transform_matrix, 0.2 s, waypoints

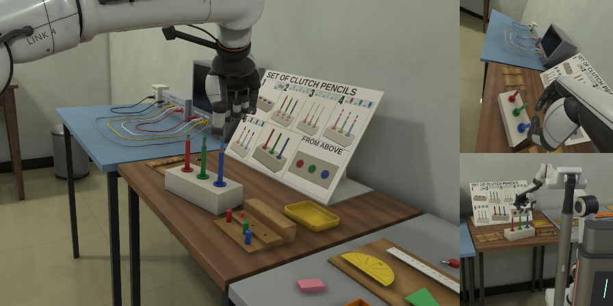R 507 295 161, -4 -6 -100, 41 91 -8, 3, tips 24 49 155, 25 85 157, 9 62 105, -14 58 92, -30 56 84. Camera 249 -454 388, 34 89 -32, 94 -34 6
matrix: -0.912 0.407 -0.044 0.507 0.409 0.910 -0.065 0.295 0.014 -0.077 -0.997 0.161; gripper: 0.003; thumb: 0.024 0.049 0.155; index: 0.025 0.085 0.157; middle: 0.009 0.062 0.105; ring: -0.014 0.058 0.092; little: -0.030 0.056 0.084

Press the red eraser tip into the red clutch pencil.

matrix: -0.793 0.590 -0.154 0.537 0.609 0.770 -0.188 0.243 0.008 -0.243 -0.970 0.147; thumb: 0.024 0.048 0.155; index: 0.026 0.085 0.157; ring: -0.014 0.057 0.093; little: -0.030 0.055 0.085
